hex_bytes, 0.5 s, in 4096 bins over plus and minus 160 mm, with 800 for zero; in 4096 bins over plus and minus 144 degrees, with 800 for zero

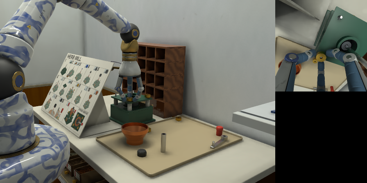R -28 278 1055, 0 100 0, 85 0 52, 29, tips 0 -23 147, 19 11 146, -20 11 147. Base. Camera 1219, 0 23 97, 100 -1 0

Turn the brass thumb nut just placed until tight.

7FF7FF7F68037FD9ADF5A8008B17C77507987B78C578F7AB800800800
